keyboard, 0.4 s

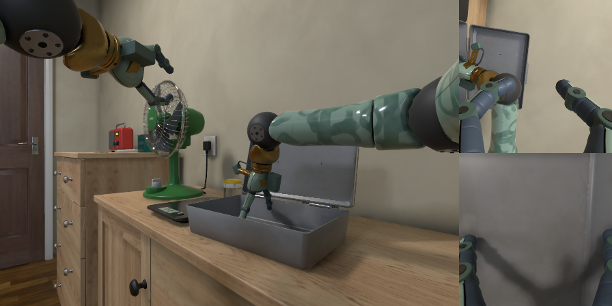R 51 127 497, -8 95 30, 65 -18 74, 83, tips 0 -50 97, 0 54 95. L -89 -99 364, 41 7 91, -1 -100 8, 30, tips 0 21 96, 0 -20 97. Head -40 0. Camera 955, 0 0 100, 100 0 0

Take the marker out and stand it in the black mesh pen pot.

R> a8 r16 s10 index 0 -3 2
